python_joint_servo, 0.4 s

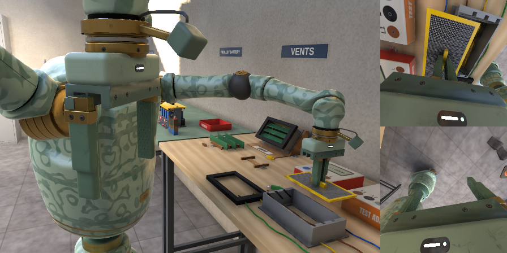R joints 20 129 -3 107 164 -107 46, 351 -449 323, 0 0 -100, 0 -100 0, 110. L joints 105 9 -109 47 -103 99 -46, 632 122 108, -1 0 -100, -78 -63 1, 7. Torso joints 304. Base. Camera 517 -727 443, -29 93 -23, 95 30 2
right.servo_j([0.344, 2.257, -0.047, 1.869, 2.858, -1.866, 0.795])
right.gripper.move(0.110)
left.servo_j([1.834, 0.164, -1.896, 0.822, -1.801, 1.726, -0.802])
left.gripper.move(0.007)
torso.move(0.304)
base.move(0.000, 0.000, 0.000)

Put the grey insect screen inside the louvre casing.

right.servo_j([0.344, 2.257, -0.047, 1.869, 2.859, -1.866, 0.794])
left.servo_j([1.788, -0.043, -1.914, 0.472, -1.787, 1.786, -0.959])
left.gripper.move(0.000)
